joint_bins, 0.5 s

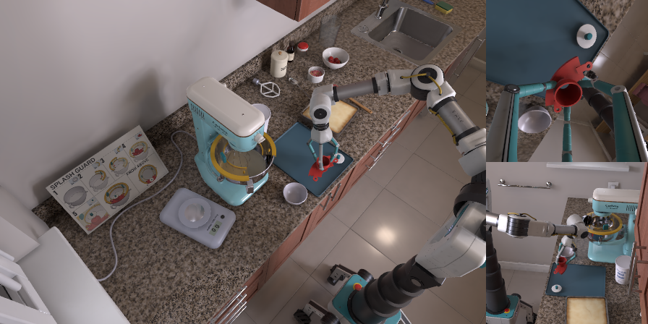R joints 102 30 -123 76 -63 80 36, 529 -138 107, -27 0 -96, -96 -1 27, 51, tips 0 -30 198, 27 17 199, -28 16 199. Torso joints 474. Base. Camera 206 671 1296, 40 -40 -83, -71 -70 0

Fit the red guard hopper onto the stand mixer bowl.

139 117 129 128 128 140 96 52 128 128 128 128 128 128 128 128 128 127 128 128 128
